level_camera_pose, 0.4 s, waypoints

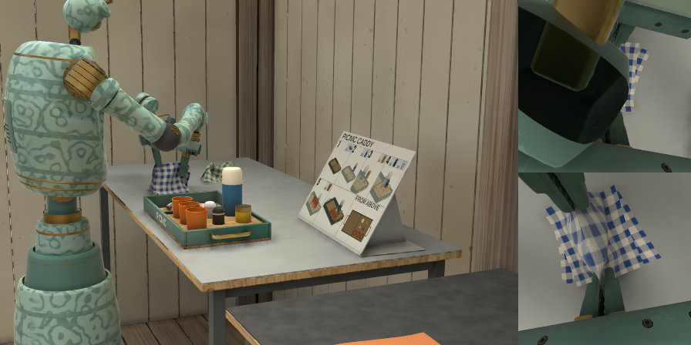R -275 489 2552, -23 97 -9, -39 0 92, 3. L -352 448 2513, 19 98 8, 37 0 -93, 2. Base. Camera 556, 0 19 98, 100 0 0
R431622888477597491461500592003 L412612878519598508537500407002 B500500500

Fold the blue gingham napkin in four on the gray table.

R433615889485599494461500592003 L411610879519598508538500408001 B500501500
